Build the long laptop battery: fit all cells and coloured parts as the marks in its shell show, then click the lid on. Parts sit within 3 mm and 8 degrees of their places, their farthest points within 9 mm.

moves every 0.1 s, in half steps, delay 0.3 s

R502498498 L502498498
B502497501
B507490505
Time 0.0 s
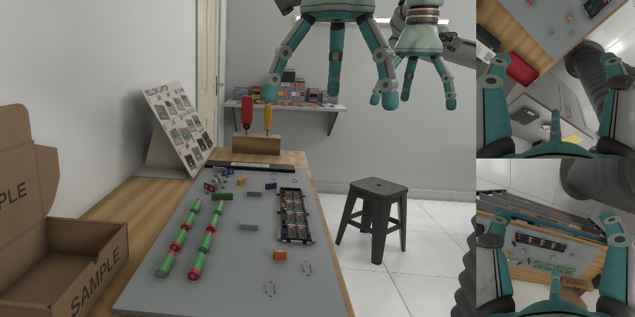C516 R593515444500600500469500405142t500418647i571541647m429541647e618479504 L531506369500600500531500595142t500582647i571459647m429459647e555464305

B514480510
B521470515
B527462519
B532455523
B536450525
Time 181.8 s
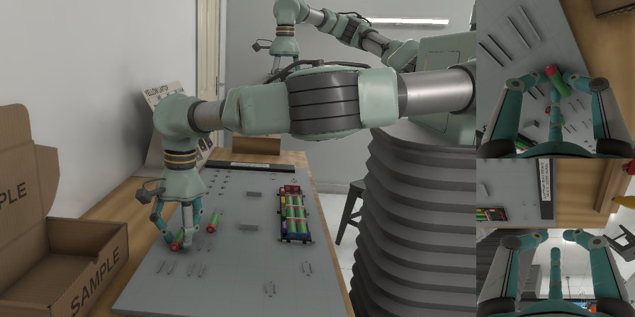C516 R538517551500600500558500581028t500478647i520511647m481511647e601471580 L475583411500600500401500510025t500522647i517490647m483490647e530509368

Lm510508495
Lt500487494i493510495m506509496
Li495510496m504510497
Li496511496m503510497
hold
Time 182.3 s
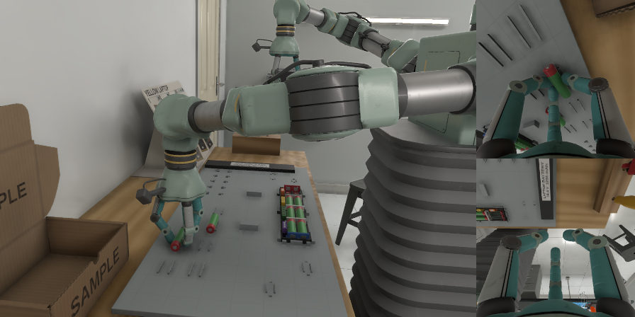C516 R538517551500600500558500581028t500478647i520511647m481511647e601471580 L476583411500600500401500510014t500519646i509490644m491490643e530509368

L502496498
L502494498t500488495i498511497m501510497
L500484498
L500470498
L502454498i500509498m500509499
L506442501500502500500i501509498m498508499
L513444508500512502500t500487494i502508499
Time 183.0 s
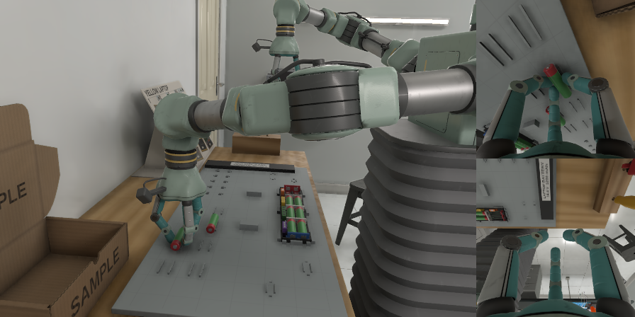C516 R538517551500600500558500581028t500478647i520511647m481511647e601471580 L475582411500600500401500510014t500520647i509492644m490492643e530508368

L523458518502528502500t500488494i503508499m497507499
L538476535501550504500t500488495m497506500
L556490552499574506500i503507500
L569496569497592508500i502508499m498507499
L578498577496604510500
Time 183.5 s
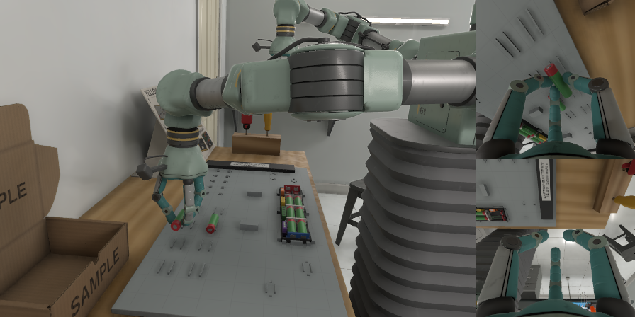C516 R538517551500600500558500581028t500478647i520511647m481511647e601471580 L478572414499600500402499521014t500521647i509492644m490492644e530501366

L579498581496610510500t500489496i495505497m504504497
L581500581494610509500
L581500581492610509500
L581500581490610510500t500490496i497505497
L581498581488610510500t500491496i498505497m502504498
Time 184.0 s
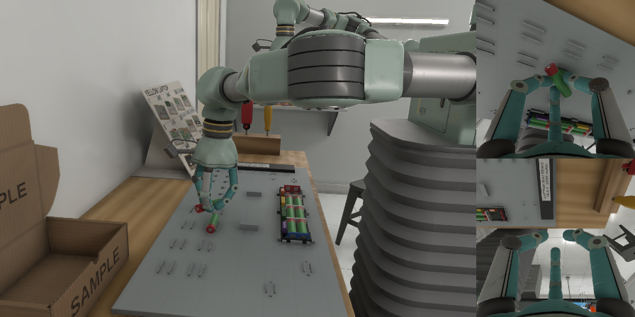C516 R538517551500600500558500581028t500478647i520511647m481511647e601471580 L493571430492600501443495582014t500521647i509492644m490492644e529498369

L581498581486610512500i499505498m501504499
L581498581486610512500
L581500581484610511500i498506498m502505498
L582500579482608511500t500490496
L582500579480608511500
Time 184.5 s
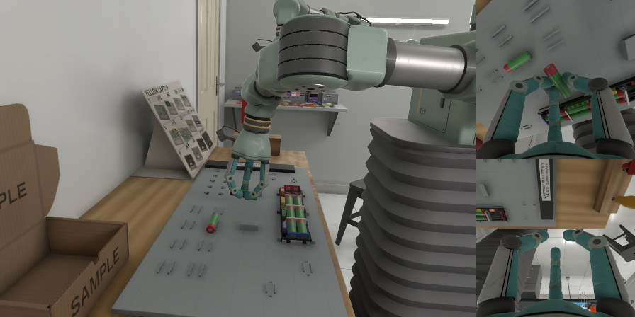C516 R538517551500600500558500581028t500478647i520511647m481511647e600471580 L510572449485599501526503597014t500520647i509491644m490491644e527492383

L580500579478606510500
L578504579478606510500
L573510572478596510500
L563514560480580509500
L545512542487558506500
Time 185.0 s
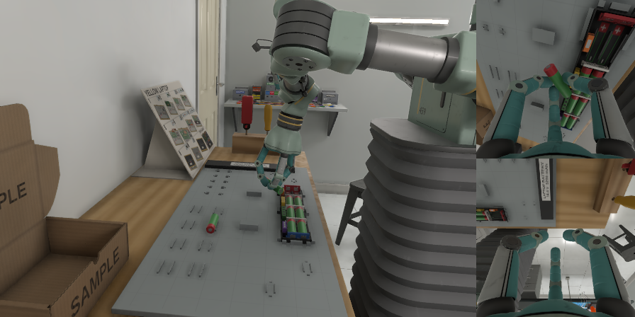C516 R538517551500600500558500581028t500478647i520511647m481511647e600471580 L528572468477597502588519543014t500520647i509491644m491491643e529485406

L528508525491536505500
L512502510496518501500
hold
hold
hold
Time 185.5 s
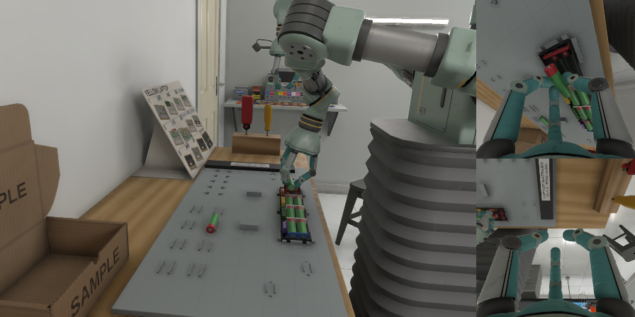C516 R538517551500600500558500581028t500478647i520511647m481511647e600471580 L538575479473596503596527492014t500520647i509491644m491491643e534482421

hold
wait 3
L504502499500502502500
L506508501499502504500
L506514501499502504500
L504516499
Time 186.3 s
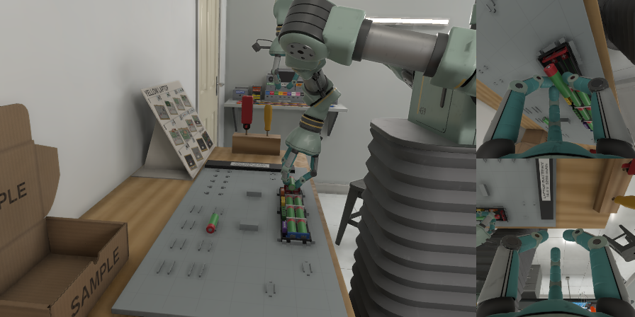C516 R538517551500600500558500581028t500478647i520511647m481511647e600471580 L538575480474596503596526490014t500520647i509491644m491491643e534483421

L501512496
L501508494
hold
hold
hold
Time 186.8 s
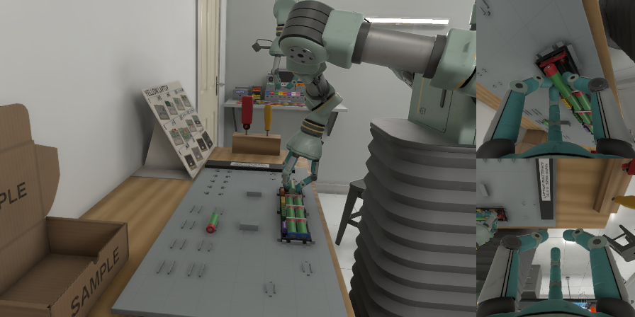C516 R538517551500600500558500581028t500478647i520511647m481511647e600471580 L539578480472596502595528489014t500520647i509491644m491491643e534485423

Rt500496500i503502500m497502500 Lt500492497i499505499
Rm496503500 Lt500497499i500502500m501502500
Rm497502500 Lt500501500i501500500m499500500
Lt500502500i502499500m498499500
Rt500499500 Lt500503500i503498500m497498500
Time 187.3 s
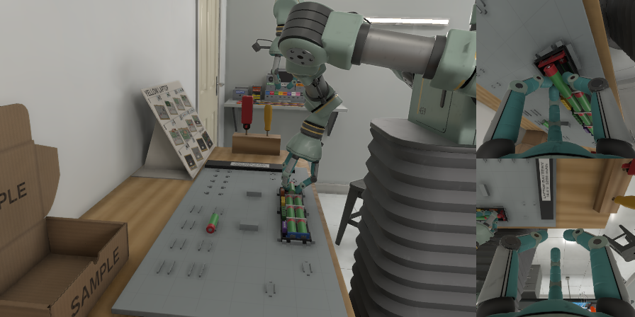C516 R538517551500600500558500581033t500475647i521512647m479512647e600471580 L539579480472596502595528489015t500521647i509491644m491491644e534485423

Lt500503499i504498500m496498500
Lt500504499i509497501m492497501
Li509497502m491497502
Lt500501500i508498502m492498502
Lm495499502
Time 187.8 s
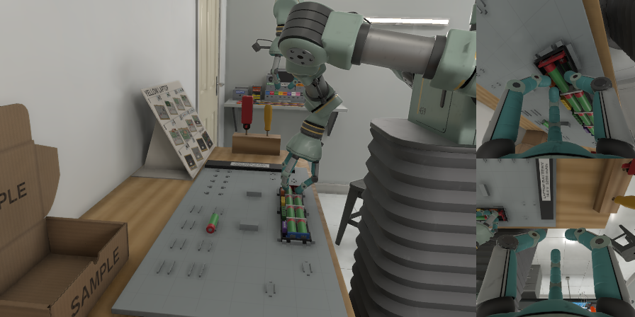C516 R538517551500600500558500581037t500473647i523513647m477513647e600471580 L539579480472596502595528489025t500526647i514489644m486489644e534485423

Li503500501
hold
L502496498m499500500
L502488498m499500500
R503496496 L502476498
R501490492500502500500 L503462496
R498486486500504500500 L502452490500498500500
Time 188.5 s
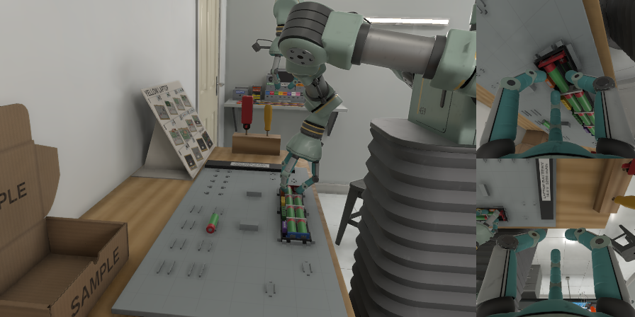C516 R538517551500600500558500581037t500473647i523513647m477513647e600471580 L539579480472596502595528489036t500527647i522487646m478487646e534484423

R488494463500508500500 L497450473502492498500
R480512440500514500500 L492452452505484497500
R467532409500522500500 L486450420507472495500
R459546389500528500500 L482446395509464494500e480476381
R453554374500530500500 L479440377510458492500e486474359
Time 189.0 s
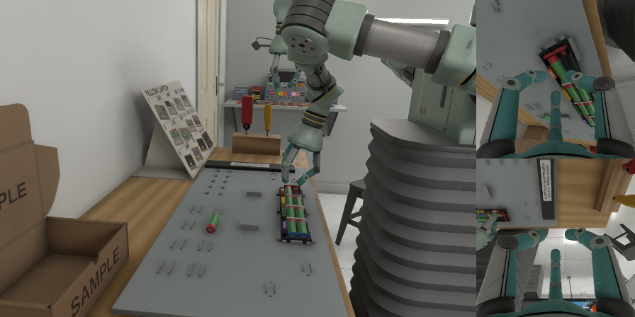C516 R537516547500600500561500579037t500473647i523513647m477513647e596470578 L539570477472596502596528492036t500527647i522487646m477487646e534477417

R454558370500532502500 L479438366510454490500
R454558370500532502500 L479434364510452490500
R454558370500532502500 L481434365510452490500
R454558370498534502500 L481434367508452489500
R452560370498534502500 L479436364506452489500
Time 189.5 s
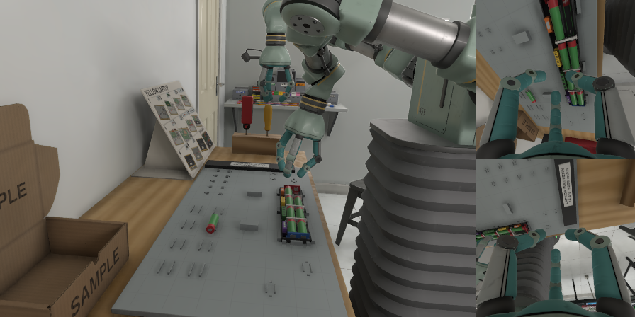C516 R526528522500600500577500564037t500473647i523513647m477513647e576473568 L534558453477597502595522523036t500527647i522487646m477487646e532471386

R452560370498534502500 L479436364506452491500
R452560370500532500500 L477436364506452491500
R454558370500532500500 L479434364506452491500
R453558372500532502500 L479434366504452490500
R453558372500534502500 L479434366504452490500
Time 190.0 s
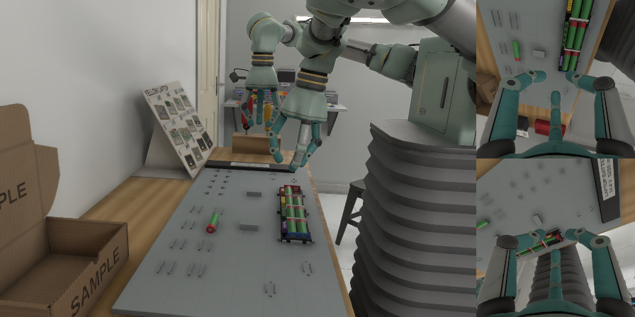C516 R515541493500600500590500543037t500473647i523513647m477513647e554481547 L529544422485599501581512558036t500527647i522487646m477487646e544466351

R453558374500534502500 L478436368502452490500
R453558374500532502500 L478434368502452490500
R451560374500532502500 L478436368500452490500
R453562376500532502500 L478440370499452492500
R456564381500530502500 L479446377499454492500e551494466
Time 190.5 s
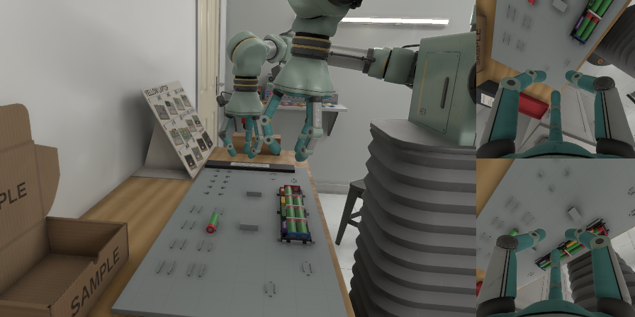C516 R504555464500600500598499518037t500473647i523513647m477513647e541492520 L524529392492600501555504584036t500527647i522487646m477487646e563466327

R463560398500526502500 L482458393499460494500
R470552418498522502500 L487468414497468493500
R480536450498514502500 L492482444496480497500
R490520474500508502500 L497488471496488497500
hold
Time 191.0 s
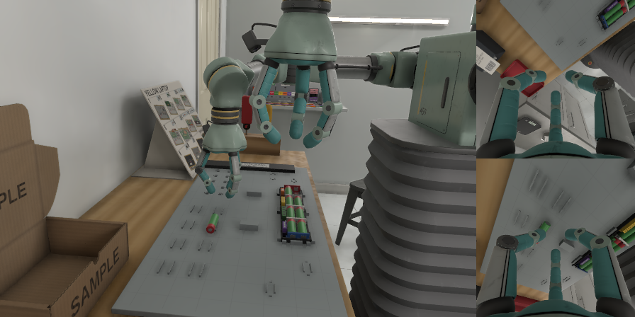C516 R494570436500600501600500495037t500473647i523513647m477513647e538503488 L519518364499600501523499597036t500527647i522487646m477487646e575466318

hold
L502498502
hold
hold
hold
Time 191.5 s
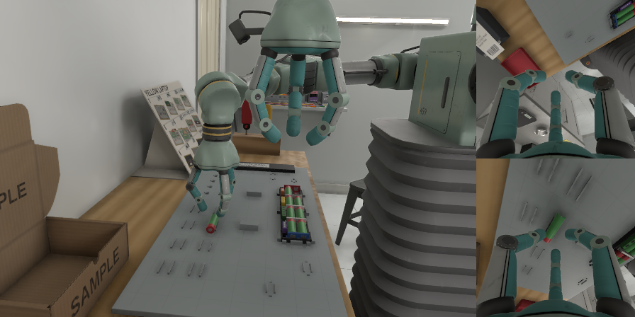C516 R491574431500600501599500490037t500473647i523513647m477513647e539505482 L518516358500600500515500599036t500527647i522487646m477487646e576465318

hold
R505496505 L505496505
L505496507
hold
hold
